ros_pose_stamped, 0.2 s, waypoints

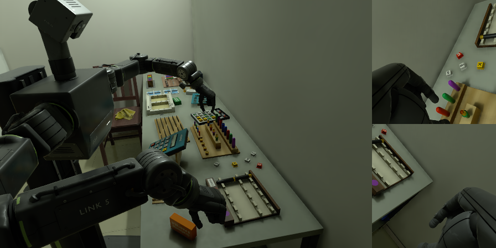R 471 -316 213, 0 0 -100, 91 42 0, 14, tips 13 21 105, 13 58 106, 6 36 62, -8 33 55, -18 33 50. L 483 312 200, 0 -1 -100, -95 32 0, 15, tips 12 -20 104, 13 -59 106, 6 -36 62, -8 -34 55, -18 -32 50. Base. Camera 475 -685 640, -9 89 -45, 100 6 -7
right_pose: {position: {x: 0.4712, y: -0.3162, z: 0.2127}, orientation: {x: 0.537, y: 0.844, z: 0.000, w: 0.000}}
right_gripper: {position: 0.0136}
right_thumb: {thumb_x: 0.0128, thumb_y: 0.0208, thumb_z: 0.1048}
right_index: {index_x: 0.0125, index_y: 0.0577, index_z: 0.1055}
right_middle: {middle_x: 0.0057, middle_y: 0.0362, middle_z: 0.0617}
right_ring: {ring_x: -0.0083, ring_y: 0.0333, ring_z: 0.0552}
right_little: {little_x: -0.0177, little_y: 0.0329, little_z: 0.0503}
left_pose: {position: {x: 0.4828, y: 0.3124, z: 0.2004}, orientation: {x: 0.582, y: -0.813, z: 0.001, w: 0.003}}
left_gripper: {position: 0.0147}
left_thumb: {thumb_x: 0.0123, thumb_y: -0.0204, thumb_z: 0.1042}
left_index: {index_x: 0.0130, index_y: -0.0589, index_z: 0.1055}
left_middle: {middle_x: 0.0056, middle_y: -0.0364, middle_z: 0.0621}
left_ring: {ring_x: -0.0081, ring_y: -0.0336, ring_z: 0.0550}
left_little: {little_x: -0.0182, little_y: -0.0324, little_z: 0.0496}
base: {forward: 0.0000, left: 0.0000, turn_left: 0.000}

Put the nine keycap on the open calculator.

right_pose: {position: {x: 0.4718, y: -0.3162, z: 0.2124}, orientation: {x: 0.537, y: 0.844, z: 0.001, w: -0.001}}
right_gripper: {position: 0.0139}
right_thumb: {thumb_x: 0.0127, thumb_y: 0.0210, thumb_z: 0.1048}
right_index: {index_x: 0.0123, index_y: 0.0580, index_z: 0.1055}
right_middle: {middle_x: 0.0057, middle_y: 0.0365, middle_z: 0.0609}
right_ring: {ring_x: -0.0084, ring_y: 0.0335, ring_z: 0.0546}
right_little: {little_x: -0.0175, little_y: 0.0329, little_z: 0.0505}
left_pose: {position: {x: 0.5367, y: 0.2680, z: 0.1522}, orientation: {x: 0.721, y: -0.693, z: 0.003, w: -0.001}}
left_gripper: {position: 0.0150}
left_thumb: {thumb_x: 0.0124, thumb_y: -0.0201, thumb_z: 0.1042}
left_index: {index_x: 0.0129, index_y: -0.0593, index_z: 0.1055}
left_middle: {middle_x: 0.0055, middle_y: -0.0367, middle_z: 0.0616}
left_ring: {ring_x: -0.0082, ring_y: -0.0336, ring_z: 0.0542}
left_little: {little_x: -0.0181, little_y: -0.0324, little_z: 0.0497}
base: {forward: 0.0002, left: -0.0006, turn_left: 0.000}
